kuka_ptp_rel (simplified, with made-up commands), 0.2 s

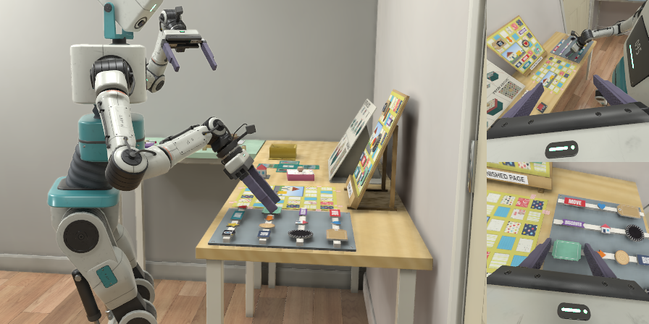R joints 5 50 -21 128 14 -83 58, 474 -338 838, 62 -21 -76, -31 -95 0, 84. L joints 66 65 -12 131 -58 88 2, 316 153 1198, 27 -71 -65, -94 -33 -2, 128. Torso joints 353. Base. Camera 110 -1852 1236, 18 97 -18, 98 -18 0

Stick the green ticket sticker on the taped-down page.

R: PTP_REL {A1 -0.41, A2 -0.14, A3 -0.21, A4 -0.45, A5 -0.51, A6 0.69, A7 0.11}
